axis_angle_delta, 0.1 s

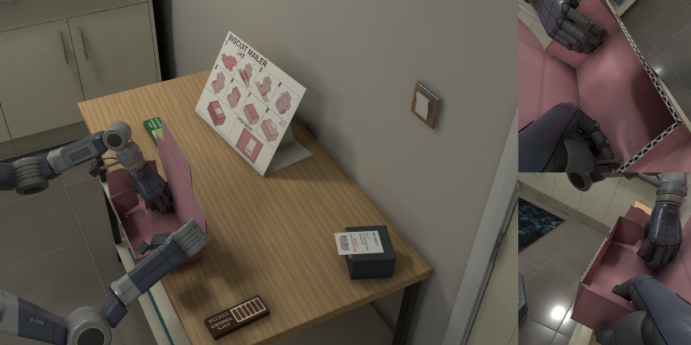R 540 -117 848, -23 2 -97, 4 100 1, 10, tips 16 45 122, 21 69 124, 5 70 123, -12 71 121, -27 82 109. L 603 118 837, 17 18 -97, -23 96 14, 11, tips 15 -29 125, 20 -41 113, 4 -71 124, -12 -73 122, -28 -74 109. Base. Camera 299 -1198 2092, 33 68 -65, 90 -44 0

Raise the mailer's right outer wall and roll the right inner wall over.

right position: -0.1 0.0 -1.3; rotation: -0.68 0.73 -0.04 1.2; gripper: 0.0; thumb: 0.4 2.5 -1.4; index: 0.0 -1.6 -0.4; middle: 0.0 -0.4 0.0; ring: 0.0 -0.3 0.0; little: 0.0 -0.1 0.0
left position: 0.1 0.0 -0.2; rotation: 0.63 0.75 0.20 0.3; gripper: 0.0; thumb: 0.3 -0.8 -0.2; index: 0.0 0.6 -0.4; middle: 0.0 -0.1 0.1; ring: 0.0 0.0 0.0; little: 0.0 0.0 0.0
base: 0.0 0.0 0.0
